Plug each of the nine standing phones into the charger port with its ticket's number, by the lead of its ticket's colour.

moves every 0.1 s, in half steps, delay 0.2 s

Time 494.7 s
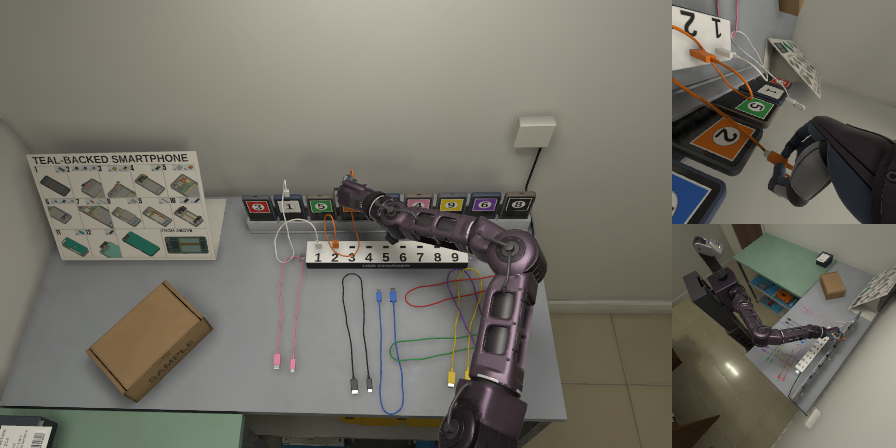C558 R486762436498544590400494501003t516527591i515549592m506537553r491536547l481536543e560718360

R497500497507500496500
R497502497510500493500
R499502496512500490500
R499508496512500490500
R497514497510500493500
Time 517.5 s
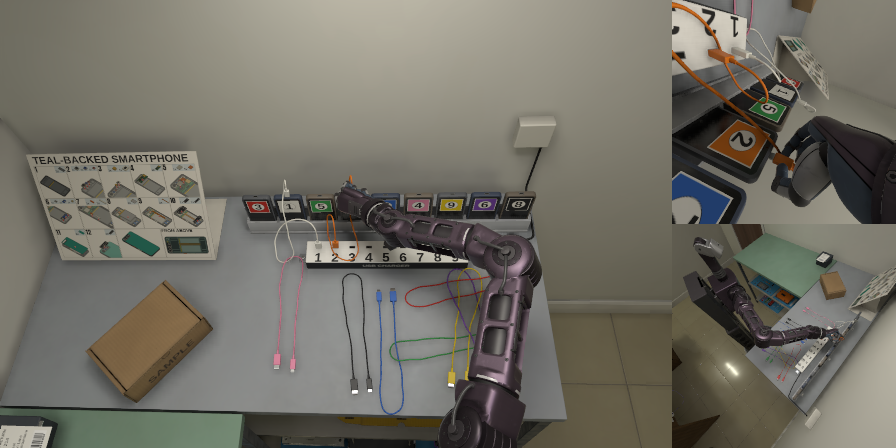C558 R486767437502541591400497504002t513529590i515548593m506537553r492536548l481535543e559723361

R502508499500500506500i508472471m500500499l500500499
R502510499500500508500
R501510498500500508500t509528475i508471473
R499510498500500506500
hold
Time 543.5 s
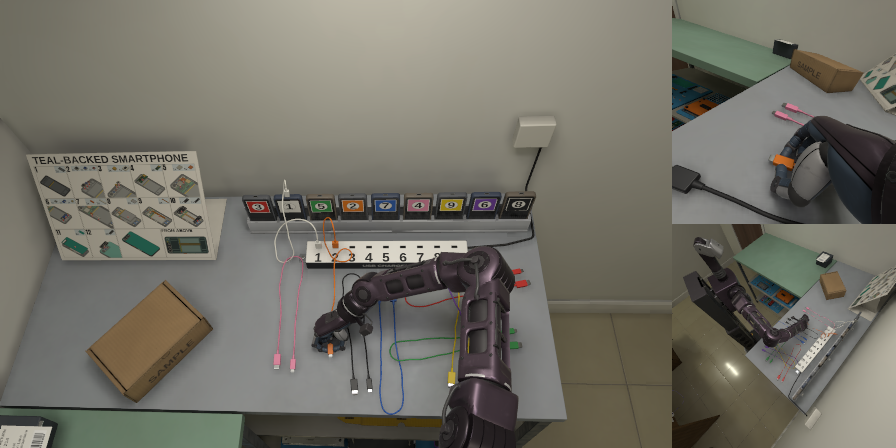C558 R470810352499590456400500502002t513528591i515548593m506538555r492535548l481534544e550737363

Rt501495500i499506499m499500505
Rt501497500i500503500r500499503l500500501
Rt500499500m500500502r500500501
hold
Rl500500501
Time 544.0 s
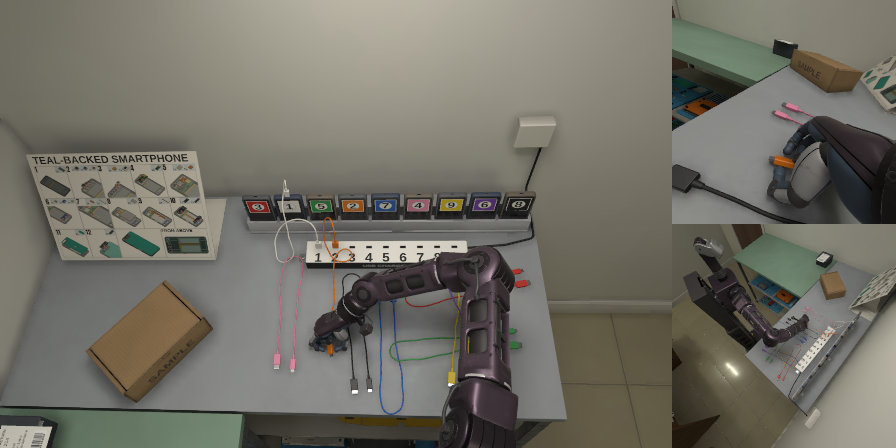C558 R470810352499590456400500502010t515523590i514556592m505537562r492534555l482533548e550737363

Rl500500501
hold
R499498498l501500501
R499490498
R501482498
R503476497504500501500
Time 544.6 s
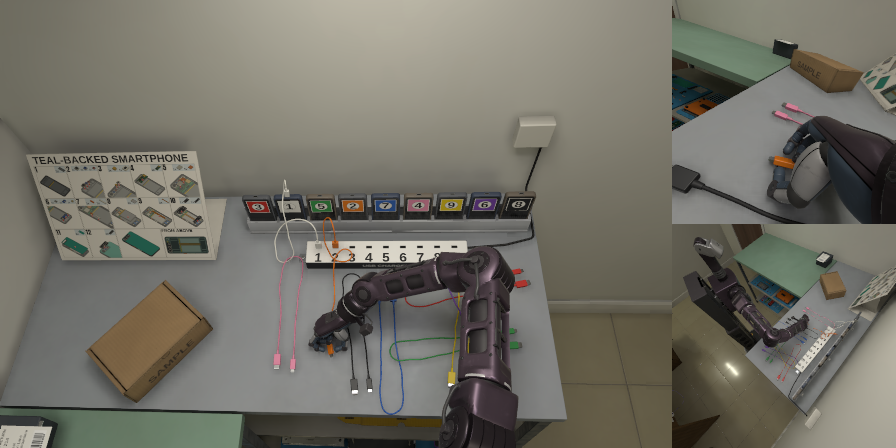C558 R470810352499590456400500502011t514523591i515556592m505537562r492534555l482533549e550737363

R505476496509500501500
R506480498511500501500
R506486498510500499500
R504492499
hold
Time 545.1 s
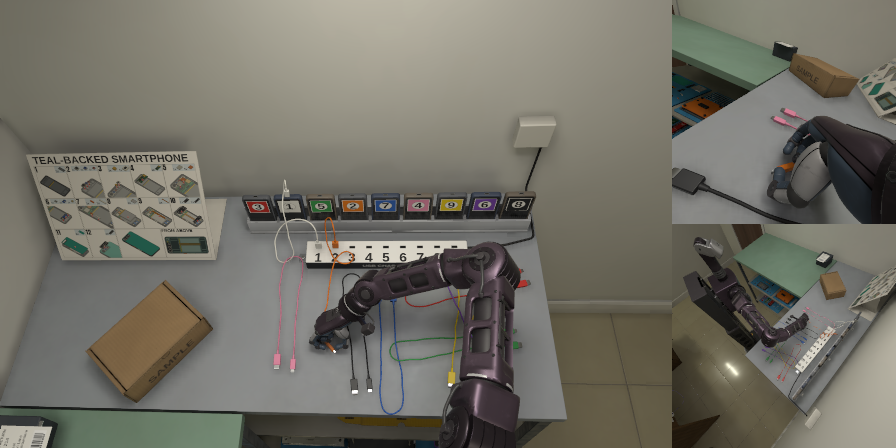C558 R471805352499592460400500502011t514523591i515556592m505537562r492534555l482533550e552733363

hold
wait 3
R499502498
hold
hold
hold
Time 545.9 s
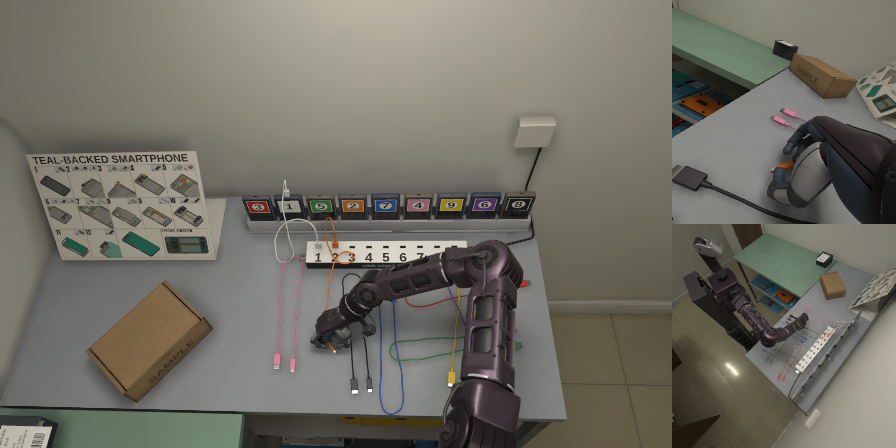C558 R472804352499593463400500503011t514523591i515556592m505537562r492534555l482533550e553732363

R501500498500496500500
R502500499500490500500
R502500501500484500500
R501500504500482500500
R503502503500482500500
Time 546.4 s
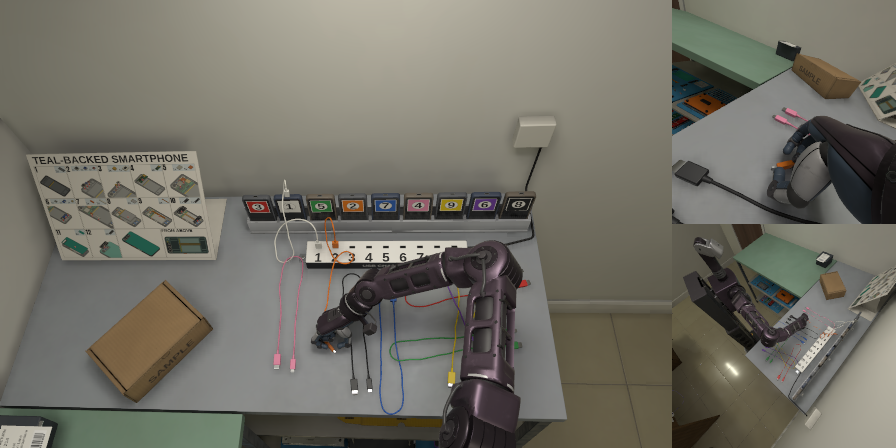C558 R472805352501593462400500498011t514523591i515556592m505537562r492534555l482533550e552732363

R503502503500482500500
R503502503500482500500
R503500503500482500500
R502504501500486500500
R502508501500490500500
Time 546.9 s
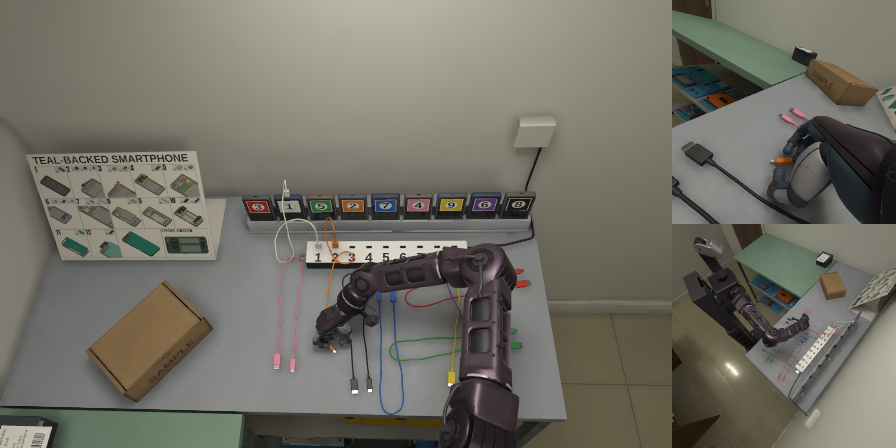C558 R473805354506593463401500483011t514523591i515556592m505537562r492534555l482533550e551735363

R503510503502494499500
R506510505
R511508507
R513506509
R514506510
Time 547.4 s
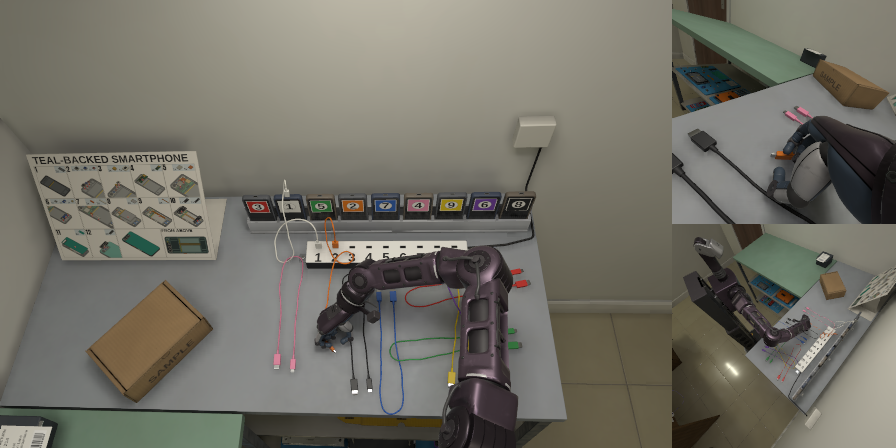C558 R474807355509593464403500477011t514523591i515556591m505537562r492534555l482533550e549737363

R511506509i499500501
R501496504
R491486497
R479480492
R474482491
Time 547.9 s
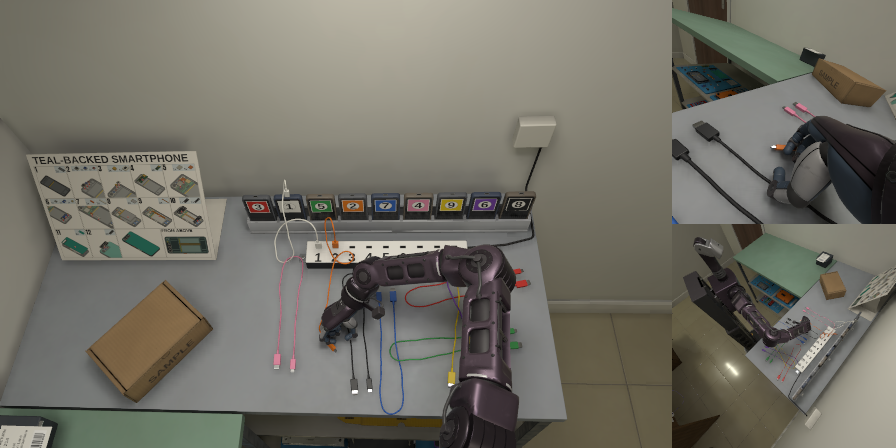C558 R476807357509593464403500477010t514523591i514555592m505537562r492534555l482533550e550736363

R481490493
R491496497
hold
hold
hold
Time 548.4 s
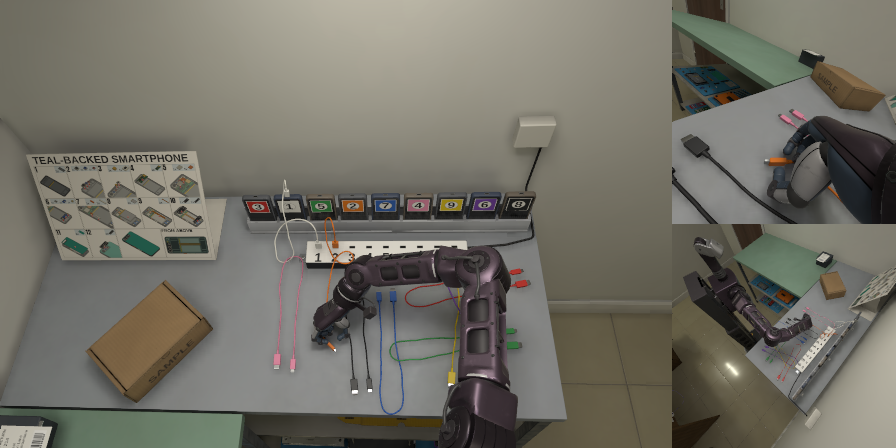C558 R472804356509593464403500477010t514523591i514556592m505537562r492534555l482533550e549737363

R499496498500496500500
R499494498500490500500
R497490497500480500500
R495490497500472500500
R493496498500468500500
R494504500500468500500
R496508499500476500500
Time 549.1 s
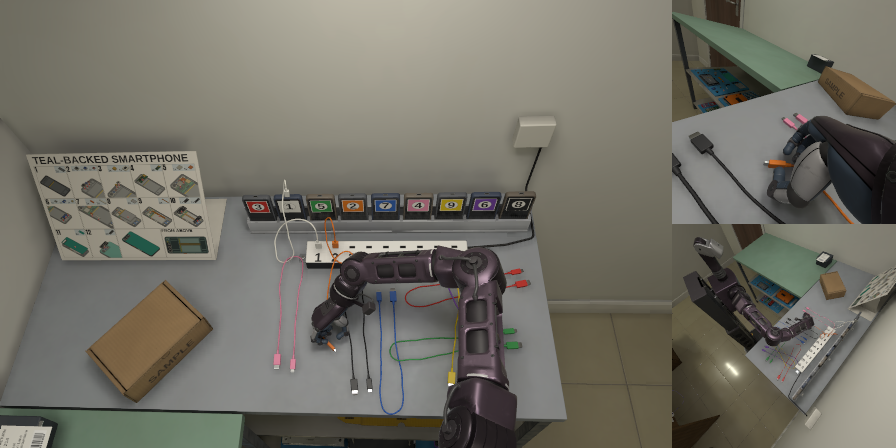C558 R472803356513593465406500466010t514523591i514555592m505537562r492534555l482533550e547740363

R498508499500484500500
R499506498500492500500
R499502498500496500500
hold
hold
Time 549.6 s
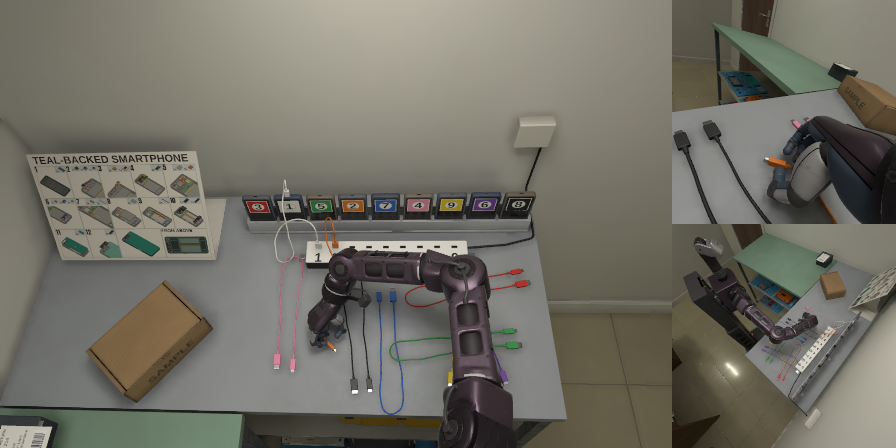C558 R471805356519593467414500449010t514523591i514555592m505537562r492534555l482533550e541745363

R498498492502494499500
R493500490502490499500
R489502485500484500500
R487502485500482500500
R486502483500482500500
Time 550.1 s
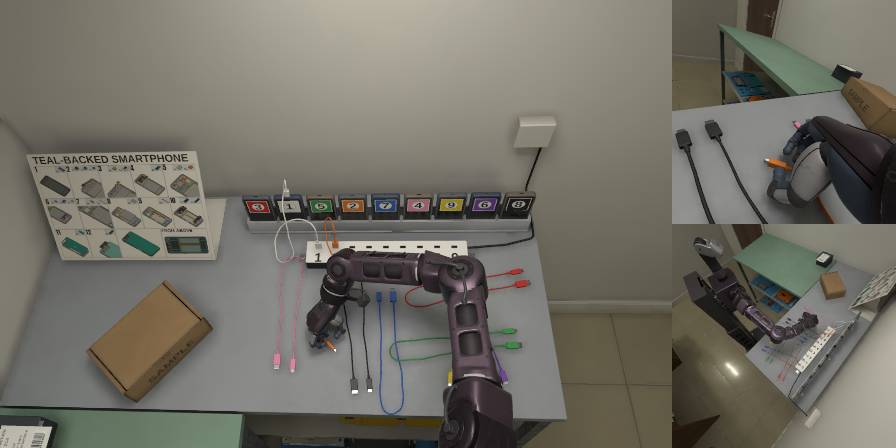C558 R471804355520593469416500446010t514523591i514555592m505537562r492534555l482533550e540746363

R488502483500482500500
R492508488500488500500
R496514493502492499500
R493512492
R488506487500500500500
